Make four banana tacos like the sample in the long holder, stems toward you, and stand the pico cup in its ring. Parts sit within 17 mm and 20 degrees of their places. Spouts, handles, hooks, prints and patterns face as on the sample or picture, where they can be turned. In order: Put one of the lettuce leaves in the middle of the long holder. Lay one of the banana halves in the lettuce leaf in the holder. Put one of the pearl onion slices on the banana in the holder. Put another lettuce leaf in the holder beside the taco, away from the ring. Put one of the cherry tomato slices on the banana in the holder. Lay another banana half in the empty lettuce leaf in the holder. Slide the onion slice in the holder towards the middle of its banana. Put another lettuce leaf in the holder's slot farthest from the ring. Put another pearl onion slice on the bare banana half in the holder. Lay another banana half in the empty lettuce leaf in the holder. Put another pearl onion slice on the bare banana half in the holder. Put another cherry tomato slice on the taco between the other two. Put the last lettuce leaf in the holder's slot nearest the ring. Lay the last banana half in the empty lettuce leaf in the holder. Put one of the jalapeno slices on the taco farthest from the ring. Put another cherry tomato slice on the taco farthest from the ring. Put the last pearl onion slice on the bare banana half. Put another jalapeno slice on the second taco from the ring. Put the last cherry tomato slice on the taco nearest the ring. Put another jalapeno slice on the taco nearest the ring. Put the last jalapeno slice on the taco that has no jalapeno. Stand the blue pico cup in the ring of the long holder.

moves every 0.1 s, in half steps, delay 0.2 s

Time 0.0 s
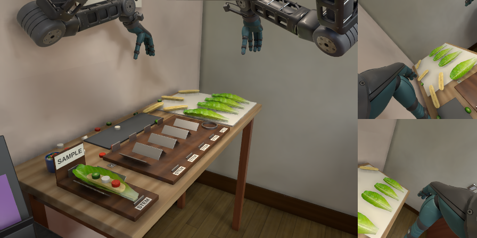C523 R571543537500600499553501585096t515488623i521606624m504606625r487607622e605517441 L464551556500600500447500415096t515512623i521394624m504394625r487393622e400517462

hold
R504502494 L507502497
R508504483 L516504493
R518510461500496500500 L536510482500504500500
R526516440500490500500 L557514470500510500500
R536522423500480500500 L576520460500520500500
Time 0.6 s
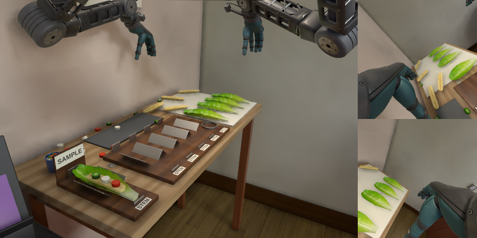C523 R573544533500600499552500585096t515488623i521606624m504606625r487607622e607518437 L467552555500600500446500416096t515512623i521394624m504394625r487393622e401518462

R538524418500472500500 L588522457500528500500
R538522418500466500500 L592524455500534500500
R535520421500462500500e563476400 L593524454500538500500
R535520425500462500500e560464403 L593524452499538498500
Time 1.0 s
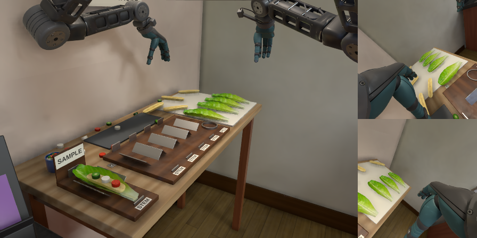C523 R580548517500600500536500593096t515488623i521606624m504606625r487607622e619519418 L484557546500600500432500427096t515512623i521394624m504394625r487393622e403520466

R535522425498464501500 L593524454499536498500
R535520425498464501500 L592524455500536500500
R535520425500462500500 L592524455500538500500
R535520425500462500500 L591524453499538498500
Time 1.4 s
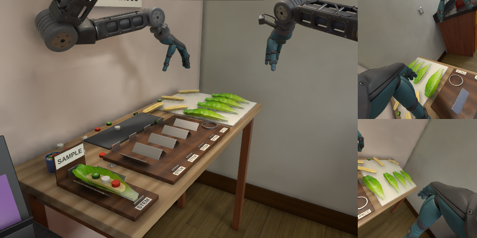C523 R587553501500600499510501600096t515488623i521606624m504606625r487607622e630511398 L504562536500600500415500448096t515512623i521394624m504394625r487393622e408523475

R535522425500464500500 L593524452499536498500e555530535
R535522425500464500500 L593522454500536500500e564534531
R535520425498462501500 L593522454500538500500e568532531
R535520425498462501500 L592522455499538498500
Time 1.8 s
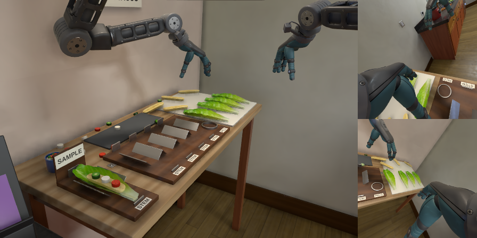C523 R594557486501600500483500599096t515488623i521606624m504606625r487607622e637497380 L523567526500600500404500472096t515512623i521394624m504394625r487393622e419529483

R535522425499464503500 L593524452497536499500
R535522425501464502500 L587522455498530501500
R535522425500462500500 L581520460500522500500
R533520426500462500500 L562516468500512500500
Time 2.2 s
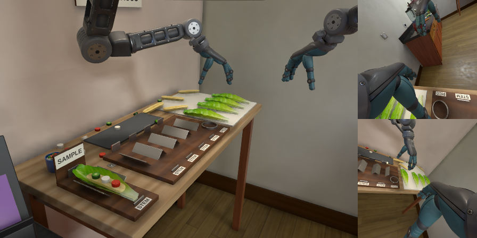C523 R601561470500600500458500591096t515488623i521606624m504606625r487607622e639482369 L541572517500600500400500497096t515512623i521394624m504394625r487393622e434534488

R533520426500462500500 L542512477499506498500
R535520425500462500500 L523506488
R533522426500462500500
R533522426500462500500
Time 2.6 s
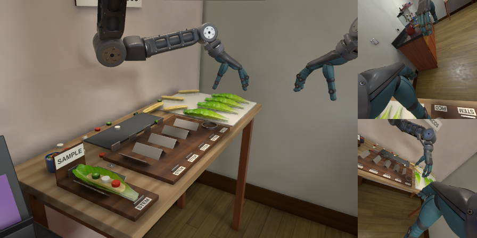C523 R608565455500600500435500576096t515488623i521606624m504606625r487607622e638471362 L551574512500600500400500503096t515512623i521394624m504394625r487393622e442536489

R533520426500462500500
R533520422498462501500
R537522420500462500500
R538524418500468500500
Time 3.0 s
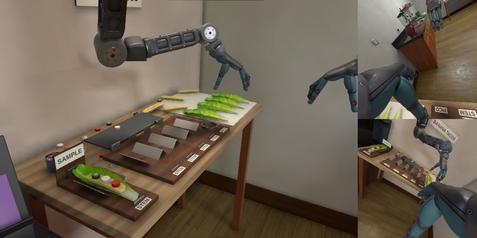C523 R615569439500600500417500556096t515488623i521606624m504606625r487607622e637465359 L551574512500600500400500503096t515512623i521394624m504394625r487393622e442536489

R537522420500478500500
R531518436499486498500
R520512456
R509506476
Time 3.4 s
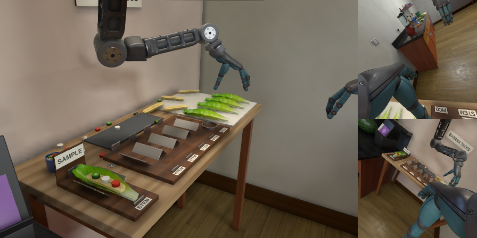C523 R623574423500600500409500541096t515488623i521606624m504606625r487607622e636460357 L551574512500600500400500503096t515512623i521394624m504394625r487393622e442536489

R505502491
hold
hold
R500500500
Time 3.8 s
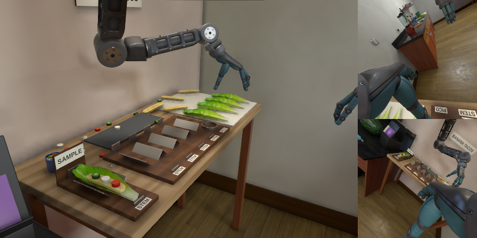C523 R624574420500600500408500540096t515488623i521606624m504606625r487607622e636459356 L551574512500600500400500503096t515512623i521394624m504394625r487393622e442536489

B500500502
B501500507
B503500515
B505500523
B506500531
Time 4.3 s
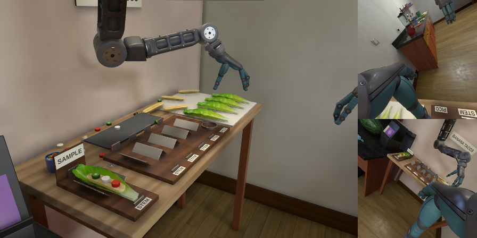C523 R624574421500600500408500539096t515488623i521606624m504606625r487607622e637459359 L550574512500600500400500502096t515512623i521394624m504394625r487393622e441536488

B507500538
B509500544
B510499551
B512498557
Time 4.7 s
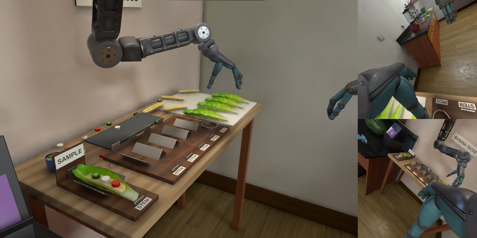C523 R625574435500600500405500530096t515488623i521606624m504606625r487607622e644459376 L543574518500600500400500493096t515512623i521394624m504394625r487393622e436536483

B513498563
B515498569
B516496574
B517494577
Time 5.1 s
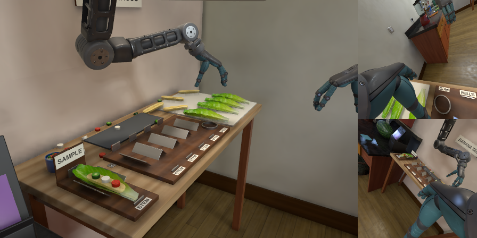C523 R624574458500600500401500514096t515488623i521606624m504606625r487607622e654459405 L529574527500600500403500476096t515512623i521394624m504394625r487393622e429536474

B517494580
B518493583
B518491586
B518489587
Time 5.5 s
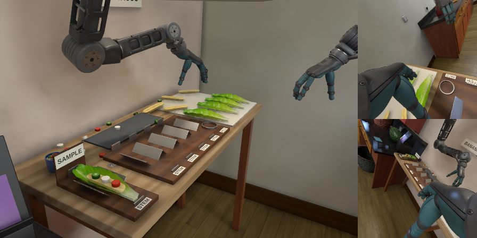C523 R618574489500600500400500491096t515488623i521606624m504606625r487607622e659459445 L510574535501600500411500455096t515512623i521394624m504394625r487393622e425536460

B518489588
B517488588
B516486588
B514485586
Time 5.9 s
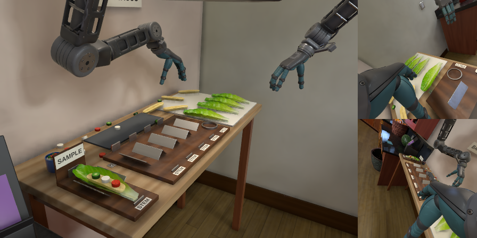C523 R606574521500600500406500467096t515488623i521606624m504606625r487607622e657459488 L490574538501600500425500434096t515512623i521394624m504394625r487393622e426536444

B513485584
B512486582
B510486579
B508486575
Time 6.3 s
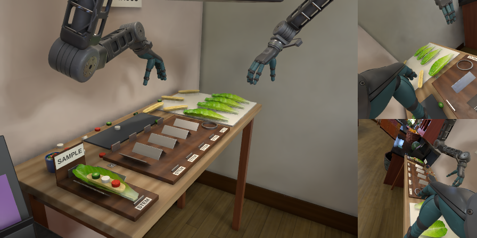C523 R588574547500600500417500444096t515488623i521606624m504606625r487607622e646459527 L472574535501600500444500417096t515512623i521394624m504394625r487393622e433536429

B507487570
B506488564
B505489559
B504490553
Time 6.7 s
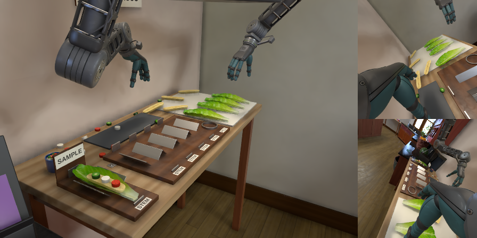C523 R569574564500600500431500428096t515488623i521606624m504606625r487607622e631459556 L458574528501600500462500407096t515512623i521394624m504394625r487393622e443536416

B503491547
B502492540
B501494533
B501496525
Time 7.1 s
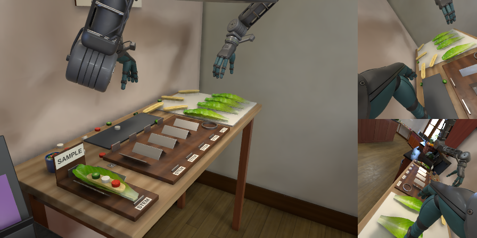C523 R555574573500600500442500419096t515488623i521606624m504606625r487607622e618459573 L450574520500600500476500403096t515512623i521394624m504394625r487393622e451536408

B501497517
B500498510
hold
hold
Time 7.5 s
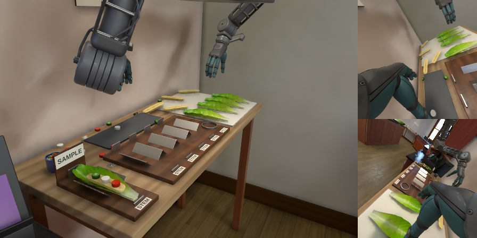C523 R548574576500600500448500415096t515488623i521606624m504606625r487607622e612459579 L447574516500600500483500401096t515512623i521394624m504394625r487393622e455536405

hold
hold
hold
hold
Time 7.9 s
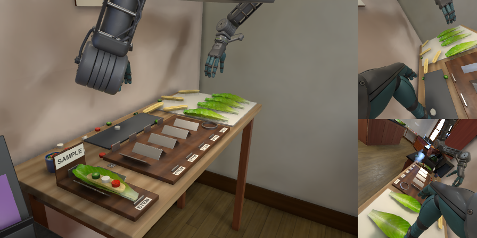C523 R548574576500600500448500415096t515488623i521606624m504606625r487607622e612459579 L447574516500600500483500401096t515512623i521394624m504394625r487393622e455536405

hold
R500510500e500510500 L500510500e500510500
R500526500e500526500 L500526500e500526500
R500540500e500540500 L500542500e500540500
R500546500e500546500 L500546500e500544500
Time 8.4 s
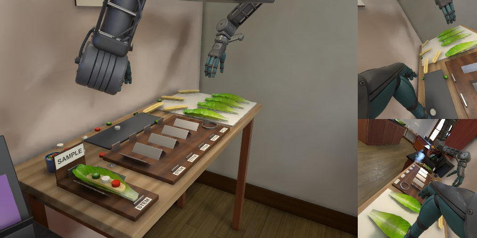C523 R548576576500600500448500415096t515488623i521606624m504606625r487607622e612462579 L447576516500600500483500401096t515512623i521394624m504394625r487393622e455539405

R500544500e500544500 L500542500e500544500
R499532498e500532500 L500530500e500536500
Re502514499 L500514500e500520500
hold
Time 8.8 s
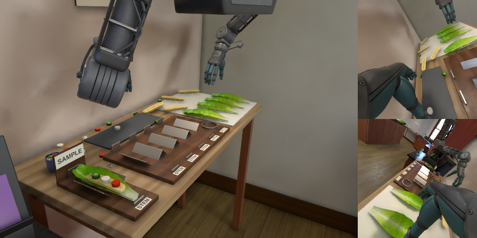C523 R548585576500600500448500415096t515488623i521606624m504606625r487607622e612470579 L447585516500600500483500401096t515512623i521394624m504394625r487393622e455547405

R501500502 L500500500
hold
hold
hold
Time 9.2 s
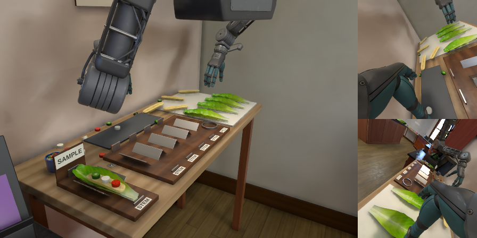C523 R548586576500600500448500415096t515488623i521606624m504606625r487607622e612471579 L447586516500600500483500401096t515512623i521394624m504394625r487393622e455548405

Lr500503501
Li501500500m501500500r500525500
Li502500500m502500500r501555484
Lr502560458
Li502500500r503540445
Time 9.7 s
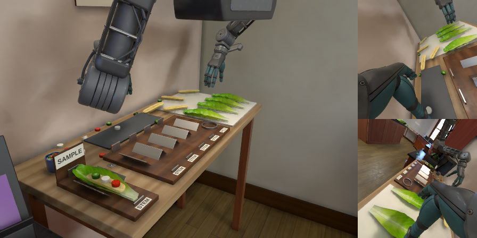C523 R548586576500600500448500415096t515488623i521606624m504606625r487607622e612471579 L447586516500600500483500401096t515512623i522395624m505394625r488420621e455548405

Lr502513462
Lr501502483
Lr500500495
hold
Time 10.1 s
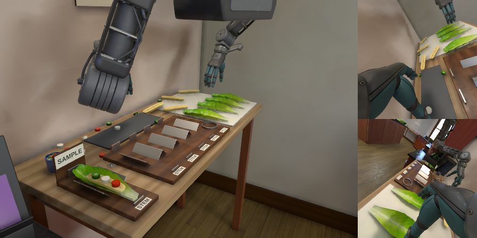C523 R548586576500600500448500415096t515488623i521606624m504606625r487607622e612471579 L447586516500600500483500401096t515512623i524395624m506394625r490459569e455548405

Rr500498500
Ri501500500m501500500r500475500
Ri502500500m502500500r501445484
Rr502440459
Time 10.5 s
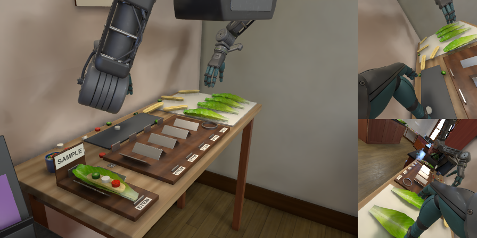C523 R548586576500600500448500415096t515488623i521606624m504606625r487601622e612471579 L447586516500600500483500401096t515512623i524395624m506394625r490459566e455548405

Ri502500500r502460446
Rr502487462
Rr501498482
Rr500499495
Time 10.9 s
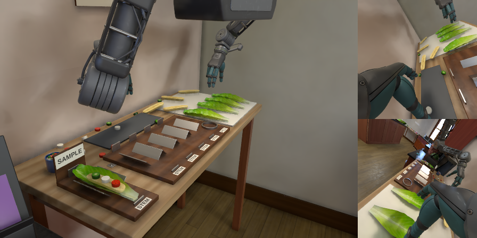C523 R548586576500600500448500415096t515488623i524605624m506606625r490541572e612471579 L447586516500600500483500401096t515512623i524395624m506394625r490459566e455548405

R499502498t500506501i500492501m500493500r500499497 L498502501t500494501i500509501m500507500
R493504490t500512501m500488500 L494512501500506500500t500488501i500515501m500512500
R486510478500498500500t500508501i500493501 L487522499500514500500t500488501i500514501m500512500
R474522461500496500500t500506500i500496500m500495500 L479532498500524500500t500487500i500511500m500512500
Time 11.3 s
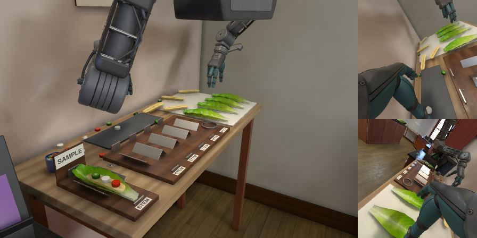C523 R548586575500600500448500415091t515493624i524599625m506600625r490540566e612471579 L447587516500600500482500402090t515507624i524403626m506400625r490459566e455548405

R464532444500494500500t500503500 L475540498500534500500t500488500i500511500m500512500
R457538427500492500500t500507501i500496500m500498500r500500497 L471544500500538500500t500487500i500511500m500512500
R452540423500490500500t500501500i500499500m500499500r500501500 L471542500500538500500t500487500i500511500m500512500
R456538425498490501500t500499500r500500501 L478534499500528500500t500489500i500512500m500512500
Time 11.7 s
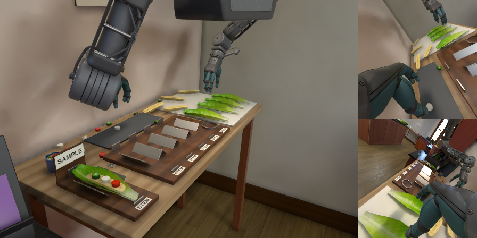C523 R541592564500600501451501413079t515500624i524594626m506595625r490540565e610479580 L442594516500600500461500408060t515491624i524418626m506415625r490459566e448545407

R462534438500492500500 L484524498500518500500t500490500i500505500m500512500
R473524455500496500500 L493514499t500492500i500506500m500505500
R483514472 Lt500498500m500505500
R492506488 Lt500497500
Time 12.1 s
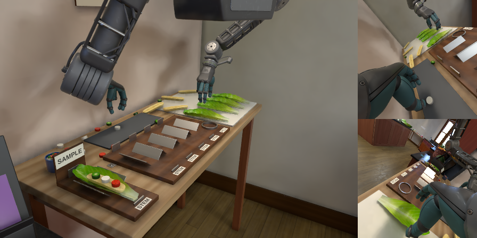C523 R533599551500600500456500410079t515500624i524594626m506594625r490540566e606491581 L438600516500600500448500415036t515479624i524427626m506428625r490459566e445544411

Li500502499m500503499
Lt500495499i500504499m500503499r500500497
Lt500499500i500501500m501500500r500501500
Li500499500r500500501
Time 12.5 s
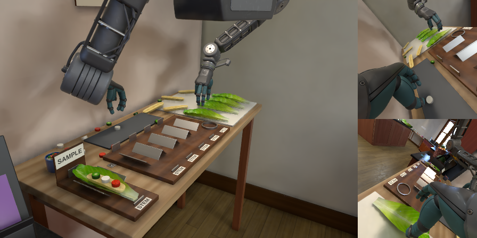C523 R532600550500600500456500410079t515500624i524594626m506594625r490540566e605493581 L438600516500600500448500415029t515476624i524432625m506431625r490459566e445544411

hold
Li500499500
hold
R500502500t500497500i500503500m500503500
R503514501
R503530501
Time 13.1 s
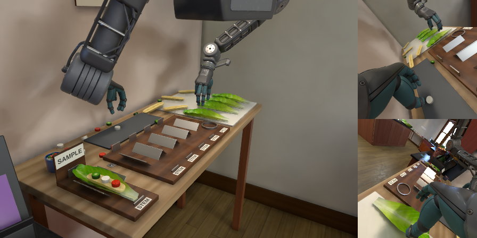C523 R532600550500600500456500410080t515499624i524595626m506594625r490540566e605493581 L438600516500600500448500414030t515476624i524431625m507431625r490459566e445544411

R503552503
R505564502500502500500
R505562502
R503552501
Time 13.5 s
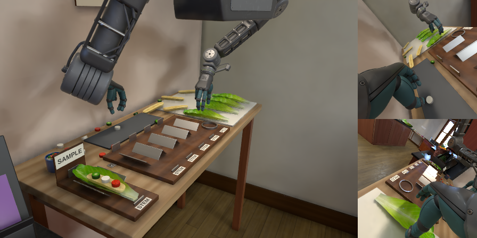C523 R533609550500600500456500410085t515497624i524597626m506597625r490540566e603499580 L438600516500600500448500414030t515476624i524431625m507431625r490459566e445544411

R501540502
R500530500
R500516500
hold
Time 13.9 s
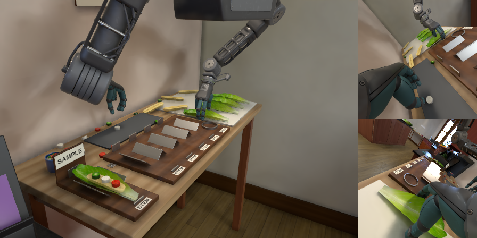C523 R533618550500600500455500410085t515497624i524597626m506595625r490540566e601505578 L438600516500600500448500414030t515476624i524431625m507431625r490459566e445544411

hold
R500508500m501502500
R500512500m501503500
hold
Rm500504500
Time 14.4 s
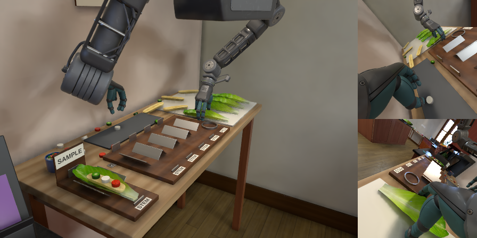C523 R533619551500600500455501411084t516496624i524597626m507595625r490540566e601506578 L438600516500600500448500414030t515476624i524431625m507431625r490459566e445544411

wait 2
R501500497m499505500
R501492497t499506500i500495500m499495500
R499494498t500512500i500489500m500488500
R500502500i500489500 L500500500
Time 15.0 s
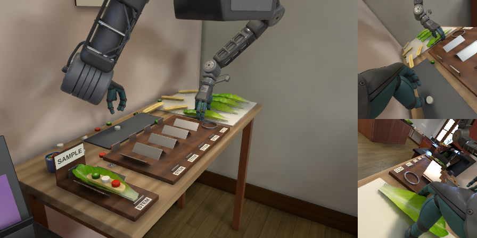C523 R533619551501600501455501411084t515497624i524597626m506596625r490540566e601505578 L438600516500600500448500414030t515476624i524431625m507431625r490459566e445544411

Rt500511500i500489500m500488500
Rt500511500i500489500m500488500
R499502498t500511500i500489500m500490500
Rt500511500i500495500m500495500
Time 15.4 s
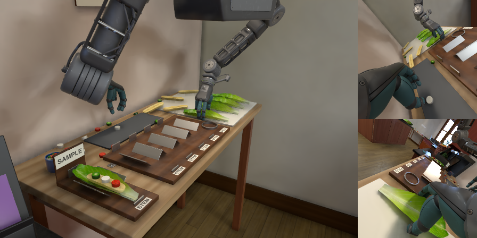C523 R533618551500600500455500410060t515508625i524584626m506582625r490540566e601505578 L438600516500600500448500414030t515476624i524431625m507431625r490459566e445544411

Rt500499500i500500499m500501500
Rt500502500i500499500m500500499r500500497
hold
Rt500505500i499495500m500496500r500500497
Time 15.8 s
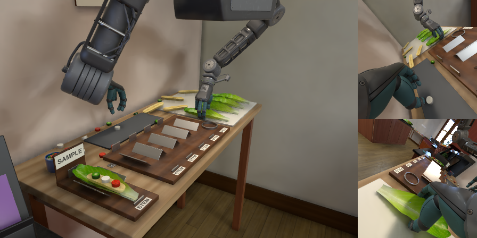C523 R533618551500600500455500410048t515514625i524578625m506576625r490540566e601505578 L438600516500600500448500414030t515476624i524431625m507431625r490459566e445544411

Rr500500497
Rt500506499m500496500r500500497
Rt500506499i500496499
Ri500496500m500497500r500501498
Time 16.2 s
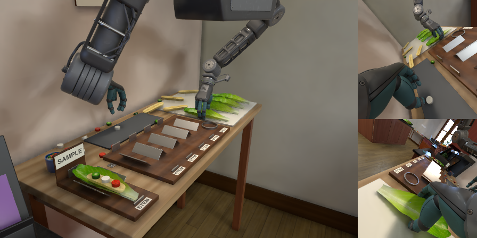C523 R533618550500600500455500410045t515514625i523576625m506573625r490540562e601505578 L438600516500600500448500414030t515476624i524431625m507431625r490459566e445544411

Ri500496500m500497499
Rt500504500i500497500m500497499
Rt500505500i500497500m500497499r500501499
Rm500497500
